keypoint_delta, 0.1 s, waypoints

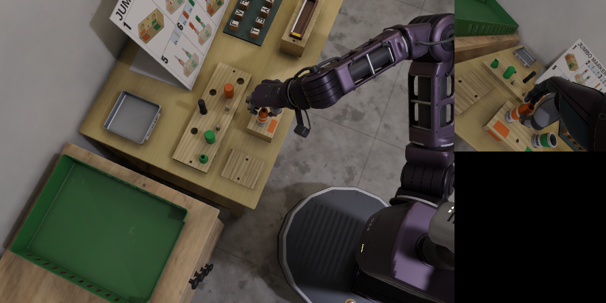R 61 796 295, 0 100 0, -94 0 33, 23, tips 12 21 104, 20 57 106, 5 57 105, -8 35 53, -18 33 47. Base. Camera 920, -3 97 24, 100 3 0

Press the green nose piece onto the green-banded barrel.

R495485495507500498493500502t501496500i500503500m500504501r500499502l500500500 B500500500
